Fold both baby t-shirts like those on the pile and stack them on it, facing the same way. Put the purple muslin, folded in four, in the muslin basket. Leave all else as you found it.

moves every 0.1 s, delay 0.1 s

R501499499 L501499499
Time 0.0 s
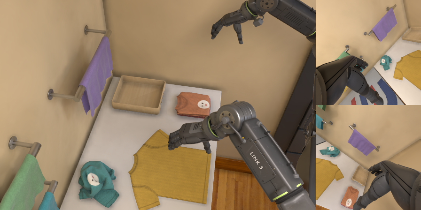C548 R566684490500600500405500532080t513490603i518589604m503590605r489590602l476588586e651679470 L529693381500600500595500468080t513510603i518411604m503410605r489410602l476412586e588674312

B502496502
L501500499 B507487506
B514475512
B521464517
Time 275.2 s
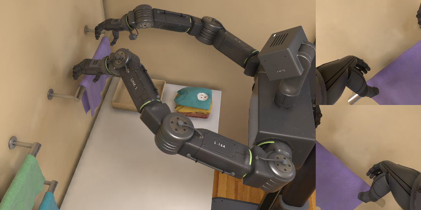C548 R452709518460591508410459517048t513509605i517570605m504570605r490570602l477572592e557707532 L442708466461591515590541483048t513491605i518430605m503430605r489430602l476428592e518692390

R499507500500500499500e498499498 L499508498499500499500
R500505499500500499500 L500506499499500499500
L501504498
R501501498
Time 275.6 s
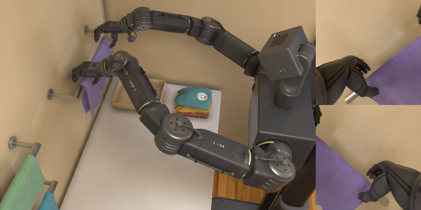C548 R451711518461592508410461517048t513509605i517570605m504570605r490570602l477572592e557706532 L441711466463592514590539483048t513491605i518430605m503430605r489430602l476428592e518693391

hold
hold
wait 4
L502498498
hold
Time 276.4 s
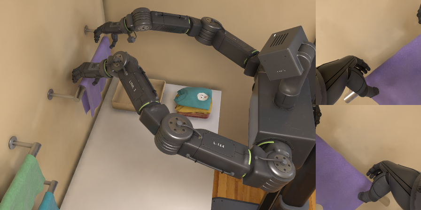C548 R451712518462592508410461517048t513509605i517570605m504570605r490570602l477572592e557707532 L441712465463592514590539483048t513491605i518430605m503430605r489430602l476428592e518693390

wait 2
Rt500502500i500497500m500497500r500497500l500497500 Lt500496500i500503500m500503500r500503500l500503500
Rt500504500i500495500m500495500r500495500l500494500 Lt500494500i500505500m500505500r500505500l500505500
Ri500495500m500495500r500495500 Li500505500m500505500r500505500
Rt500504500i500495500m500495500r500495500l500495500 Lt500495500i500505500m500505500r500505500l500504500
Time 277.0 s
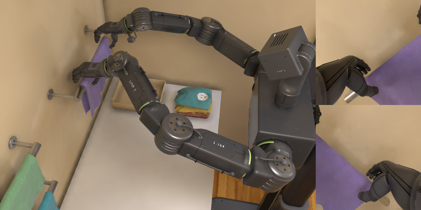C548 R451712518462592508410461517042t513512605i517566605m504566605r490567602l477567592e557707532 L441711465463592514590539483041t513487605i518434605m503434605r489433602l476432592e518693390

Rt500504500i500495500m500495500r500495500l500494500 Lt500496500i500505500m500505500r500505500l500505500
Rt500504500i500495500m500495500r500495500l500494500 Lt500496500i500505500m500505500r500505500
Rt500505500i500496500m500495500r500495500l500495500 Lt500495500i500505500m500505500r500505500l500505500
Rt500505500i500496500m500495500r500495500l500495500 Lt500495500i500505500m500505500r500505500l500505500
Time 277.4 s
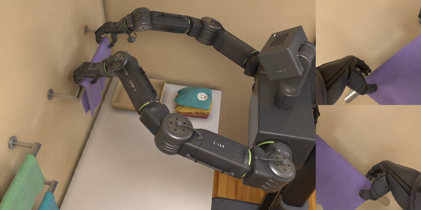C548 R451712518462592508410461517031t513516605i517560605m504560605r490561602l477560592e557707532 L441711465463592514590539483030t513482605i518440605m504440605r489440602l476437592e518693390

Rt500505500i500496500m500495500r500495500l500495500 Lt500495500i500505500m500505500r500505500l501505500
Rt500505500i500495500m500494500r500495500l500495500 Lt500495500i500505500m500506500r500505500l501505500
Rt500506500i500495500m500494500r500495500l500495500 Lt500495500i500505500m500506500r500505500l500505500
Rt500506500i500494500m500493499r500494500l500495500 Lt500494499i500506499m500507499r500505500l500505500
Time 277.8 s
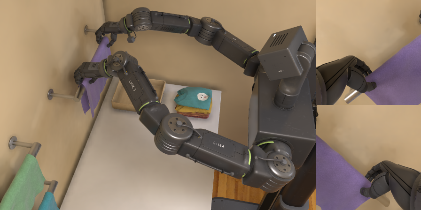C548 R450711518461592508410461517023t513522605i517558606m504558606r490556603l477554592e557706532 L441711465463592514590539483021t513478605i518444606m503444606r489445602l477444592e518693390

Rt500506500i500493500m500498499r500493499l500495500 Lt500492499i500507499m500503498r500506500l500505500
Rt500508499r500492499l500495500 Lt500496499i500507499m500503498r500507499l500506500
Rt500506498i500494498m500495498r500496499l500499500 Lt500493498i500504499m500505498r501504499l500504500
Rt500510497i500491497m500494498r500495498l501500500 Lt500488497i499507498m500506499r501505498
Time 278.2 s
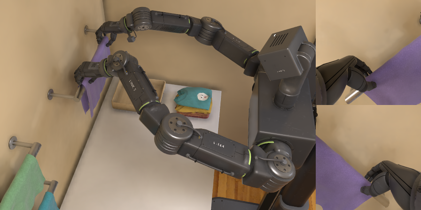C548 R451711518461592508410460516020t513524606i518557607m503557606r489555604l476548592e557706532 L441711465462592514590540483020t513477605i518445606m503445606r489446604l477451592e518693390

Rt501514496i500488497m500493498r501494498 Lt501484495i499509497m500507498r501506498
Rt501516495m500492498r501495498 Lr501505498
Rt501512497i499490498m500494499
Rt501510497r500496499 Lt501485496
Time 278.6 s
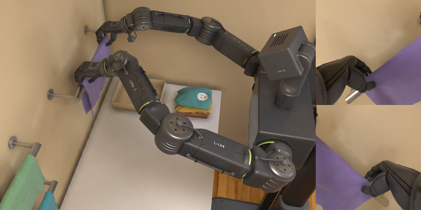C548 R451711518461592508410460516018t512526605i518557607m503556606r490555603l477549592e557706532 L441710465462592514590540483018t513476605i517445606m503445606r490446603l477452592e518692390

Rr500497499 Lr500503499
hold
hold
Rt501511497
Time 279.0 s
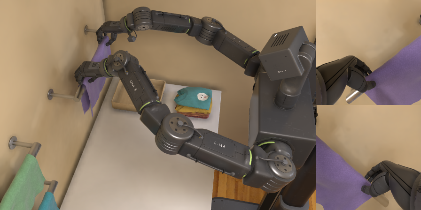C548 R451711518461592508410460516018t512526604i517557607m503557607r489555603l477549592e557706532 L441710465462592514590540483017t513475605i517445606m503445606r489446603l477452592e518692391

Rt501512497i500489497m501493498
Rt501513497i500488497
Rt502514496m500493497
R501502499 L501503499
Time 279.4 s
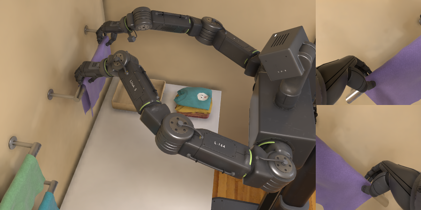C548 R451710518461592508410460516017t512527605i518557607m504556607r489555603l477549592e557706532 L441710465462592514590540483017t513475605i517445606m503445606r489446603l477452592e518693391

L501502499
R501501499 L502501499
R502500499t501509498i499490498m501494499 L502500498
R502500499 L502499498
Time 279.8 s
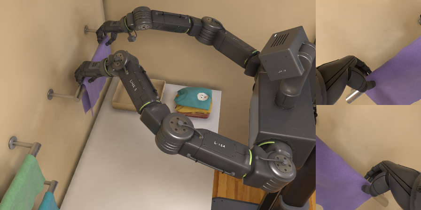C548 R451710518461592508410460516011t513531604i518555606m503555606r490553602l477549592e557706532 L442710465462592514590540483011t513471604i517448605m503446606r490448602l477452592e518692390

R502501499i500493498 Lt501493498i500505499m500505499
R501501499t500503499i500492498r500499500l500499500 L501500499t500497499
R502500499t500504498m500495498 Lt500496499i500502500m500505499r500501500l500501500
Rt500505498i500493498 L502500498i500503499
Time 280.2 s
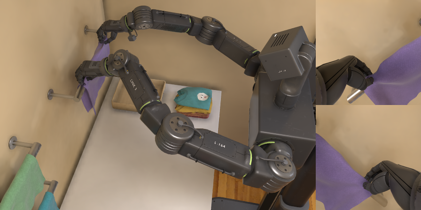C548 R451709518461592507410460517003t513536602i518551606m504553606r490551602l477548592e557706532 L442709465462592514590540483002t513465602i517452604m503448606r490449602l477452592e518692390

R502500499t500505498i500493498m500495498r500499500l500499500 L502499498m501505498l500501500
Lt500496499i500503499m501506498r500501500l500501500
Ll500501500
Ri499495498r500499500 Li500504499
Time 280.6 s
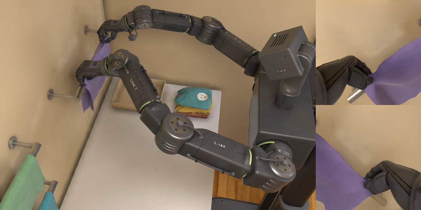C548 R452709518461592507410461517000t513537602i518548605m504550604r490550602l477547592e557706532 L442709465462592514590539483000t513464602i517452604m504451605r490450602l477453592e518692390

Lt500495498r500501500l500501500
hold
Rr500499500 Lm500504499
Lr500501500
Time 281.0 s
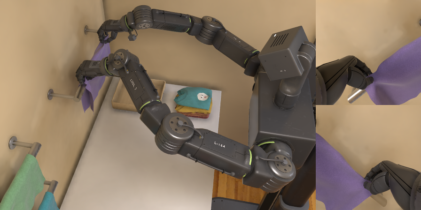C548 R452709518461592508410461517000t513537602i518549605m504550604r490550602l477547592e557706532 L442709465463592514590539483000t513464602i517452605m504451605r490451602l477454592e518692390

hold
Rr500499500
Lr500501500l500501500
hold
Rt502512495i499491497m500496499r500498499 Lt501487495i500509497m500506498r500502499
Rt503518491i499487495m500494498r500497499 Lt503479488i499514494m500508496r500503499
R501500499t503519490i499486494 Lt503478488i499515494m500509496
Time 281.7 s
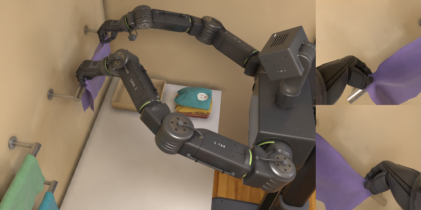C548 R452709518461592508410461517000t513538602i517549605m504549604r490547602l477547592e557706532 L442709465462592514590539483000t513463602i518452605m504452605r490454601l476455592e518692390

R501500499t504520489i500485493m500494497l500499500 Lt503477487i499516493r500502499
R501499499t504521488i500484493m500493497r500498500 L502499498t504476487i499517493r500502499
R502498498t504522488i500483493 L502498498t503476486i498517492m501508497l500501500
R503496498t504522487 L503496498i499518492
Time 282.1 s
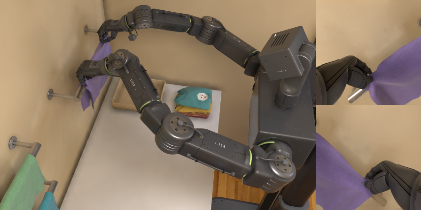C548 R452709518461592508410461517000t512539601i518548605m503548604r490545601l477546592e557705532 L442709465463592514590539483000t513462602i516451605m503453604r490456600l476455592e518692390

R503494498i497484493m501493497r500498499l500499500 L503495497t504476486m501509497
R503494498t504521488m501492497 L504494497m500509496
Rl500499500 Li501519492l500501500
Rm500491497l500499500
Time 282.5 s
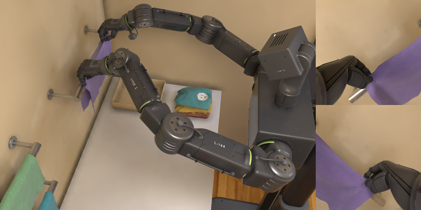C548 R452708518462592508410461517000t512542600i522545604m503549604r490543600l477545592e557705532 L443708465463592514590539483000t512462602i515451605m504454605r490457600l476456592e518691389

Rt505521487i495486493l500499500 Lt504475485
Rm501490496l500499500 Li497519491m500509496l501501500
Ri497484493
Rt508520488i501483492 L501499498
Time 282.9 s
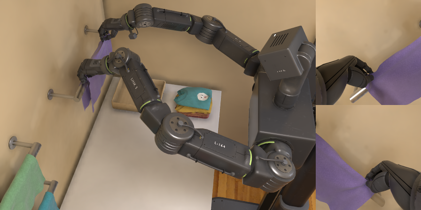C548 R452707518462592507410461517000t508543600i516546605m502549606r490543600l477544592e557705532 L443707465463592514590539483000t515460602i518451606m503457604r490457600l477457592e518691389

R502497499 L501497498i499521491l500501500
R502494499l500499500 L501494498
R502491499 L501491498
R502488498 L502489497t502476486
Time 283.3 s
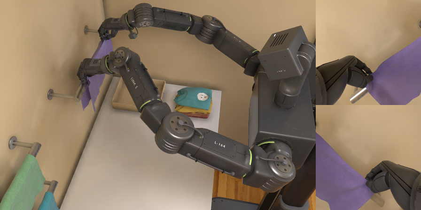C548 R452706518462592508409461517000t509543600i517546605m503549606r490543600l477543592e557704532 L443706465463592514590539483000t515460602i518451606m503458604r490457600l477458592e519690390

R502486498 L502487497t502475485
R502484498 L502485498501500500500
R502483498 L501483498
R502481498 L501482498i497522490l500501500
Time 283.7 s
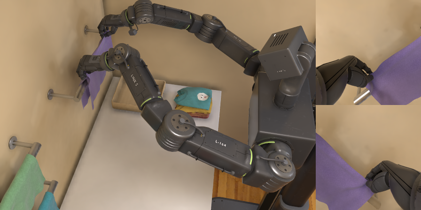C548 R453702518462592507409461517000t509543600i517546605m503549606r490543600l477543592e556702531 L443702465463592514590539483000t516460602i519451606m503459604r490457600l477458592e520688391

R503479498500500501500 L502480498m501506497
R503478498 L503479498500500501500i497522490
R504477498500500502500 L503477498501500502500e507490507
R504476498 L504476498
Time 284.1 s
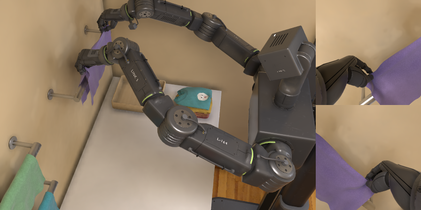C548 R453695518461592507410460517000t509543600i517546605m503549606r490543600l477543592e556699529 L443695465463592514590539483000t516459602i519451606m503461603r490457600l477459592e521685393

R504476498500500502500 L504475497501500502500
R504475498501500502500 L505476497500500502500
R504476498501500502500 L505477497500500502500
R504477498501500502500 L504478497500500502500
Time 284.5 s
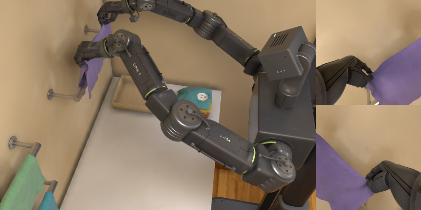C548 R454687518459591507411458516000t509543600i517546605m503549606r490543600l477543592e555695527 L444686465460591515589542483000t516459602i519450606m503461603r490457600l477459592e524682395

R504479498 L504479497
R504481498500500502500 L504482497501500502500
R503486498 L504487497
hold
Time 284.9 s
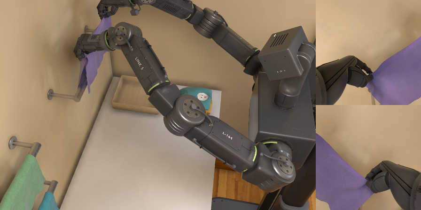C548 R455679517457590508411457516000t509543600i517546605m503549606r490543600l477543592e555692526 L445680465459590515589543483000t516459602i519450606m503461603r490457600l477459592e526679397

hold
L501500498500500500500
hold
hold
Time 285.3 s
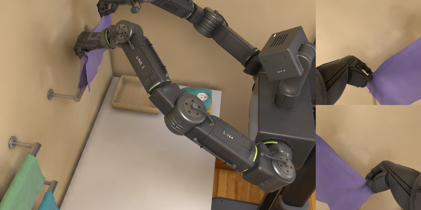C548 R455679517457590508412456516000t509543600i517546605m503549606r490543600l477543592e555692526 L445679464458590515588544484000t516459602i519450606m503461603r490457600l477459592e526679397

hold
hold
R502499498e500497499 L502499497
hold
hold
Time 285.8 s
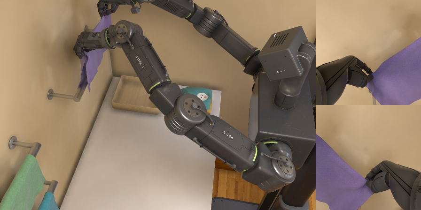C548 R455679517457590508412456516000t509543600i517546605m503549606r490543600l477543592e555691526 L445679464459590515588544484000t516459602i519450606m503461603r490457600l477459592e526679397

hold
hold
R502494499 L502495497500500501500
R503489499501500501500 L503490498
R504485499501500502500 L504486498500500502500
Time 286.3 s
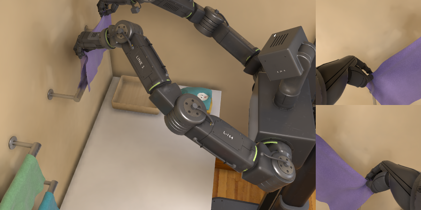C548 R455678517457590508412456516000t509543600i517546605m503549606r490543600l477543592e555690526 L445678464458590515588544483000t516459602i519450606m503461603r490457600l477459592e526678397

R505484499501501503500 L506485498501500503500
R506484498501501503500 L507485497501500503500
R506485497501500503500 L507485496501500503500
R507486496501500503500 L507486495501500503500
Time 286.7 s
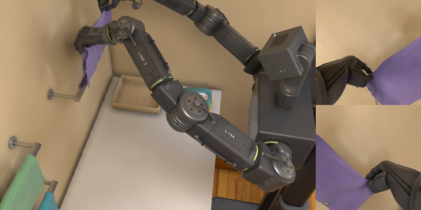C548 R456672518454588509413453517000t509543600i517546605m503549606r490543600l477543592e556689525 L446673464455588516587547484000t516459602i519450606m503461603r490457600l477459592e527677397

R508488497501500503500 L508488495501500504500
R509490497501500503500 L510490495501500504500
R510493496501500504500 L511493495501500504500
R512496494501500504500 L513496494500500504500e498495483
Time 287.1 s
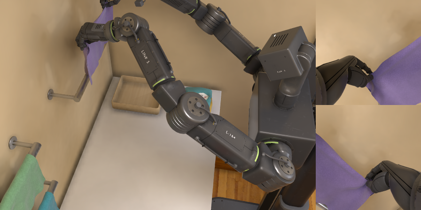C548 R458669517451587510415450516000t509543600i517546605m503549606r490543600l477543592e557688527 L448669464451586516585551484000t516459602i519450606m503461603r490457600l477459592e527675393

R515499492501500505500 L515499491500500504500e497495479
R519501490501500505500 L518501489501500504500e497495474
R521502487501500505500 L521502487501500505500
R522502486501500505500 L522503485501500505500
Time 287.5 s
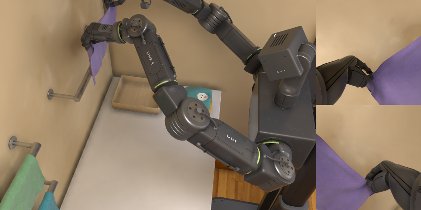C548 R463668515446583511418445515000t509543600i517546605m503549606r490543600l477543592e561691532 L453668461447583517582555484000t516459602i519450606m503461603r490457600l477459592e526673384

R522503485501500505500 L522504484501500505500
R520504485501499504500 L520505484501500504500
R517507485500499503500e510505509 L517506485500500503500
R514513485500500502500 L514512485500499502500e501498479
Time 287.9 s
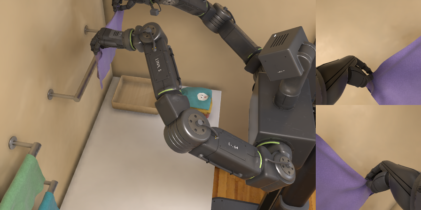C548 R470669510441580512422439515000t509542600i517546605m503549606r490543600l477543592e565694536 L460670457442579518578561485000t516459602i519450606m503461603r490457600l477459592e525672374

R512520484500500501500 L511521484e502497478
R510530482 L510530482e500501476
R509539481 L508538480499500499500e500503476
R507546480 L506545479e500504477
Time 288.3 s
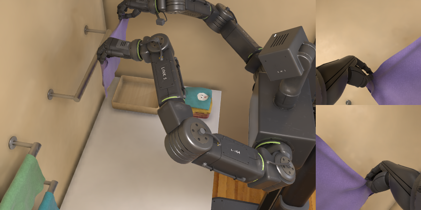C548 R474677505439579512423438515000t509542600i517546605m503549606r490543600l477543592e568697539 L464678452440578517577562486000t516459602i519450606m503461603r490457600l477459592e526672366

R505550481 L505549480499499499500e497509479
R504551481 L503550481499499500500e494515481
R502551482 L502550482e492519484
R500548484499500498500 L499548484499500498500e492520487
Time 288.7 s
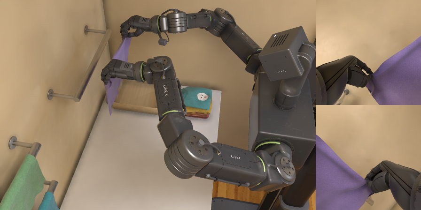C548 R475694498439579512423438515000t509542600i517546605m503549606r490543600l477543592e569705541 L465695445440578516577562486000t516459602i519450606m503461603r490457600l477459592e525676359

R498545486499500497500 L498544485499500497500e492519489
R497542487499500495500 L497541487498500495500e492518492
R496541488499500495500 L496540488498499495500e493517494
R495540489499500494500 L495539488498499495500e494516495
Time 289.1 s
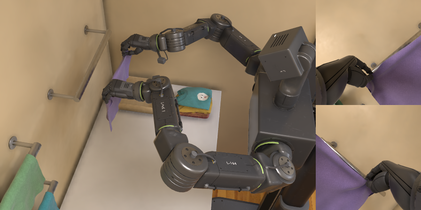C548 R474710494443581511420441515000t509542600i517546605m503549606r490543600l477543592e567710540 L464711440443581515579559485000t516459602i519450606m503461603r490457600l477459592e522682355

R495539490499500495500 L494539489499499495500
R494537491499500495500 L494538490499500495500
R494537491499500495500 L494536490499500495500
R493535492499500495500 L493535491498500495500
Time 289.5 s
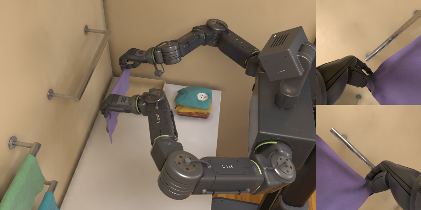C548 R472725490448585510417447516000t509542600i517546605m503549606r490543600l477543592e564715538 L462725437448584513583554484000t516459602i519450606m503461603r490457600l477459592e520689353

R493533493499500496500 L493533492499500495500e495515500
R493532494499500496500 L493531493499500496500
R493530494499500496500 L493529494499499496500
R493528495499500496500 L492528494499499497500
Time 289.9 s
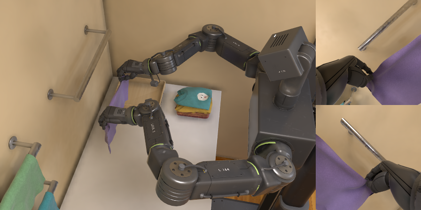C548 R469737488453588509414452517000t509543600i517546605m503549606r490543600l477543592e561720536 L459737434453587512586549484000t516459602i519450606m503461603r490457600l477459592e519694353

R494524496 L493524495499500497500
R496516498500500498500 L495516496
L498507498
hold
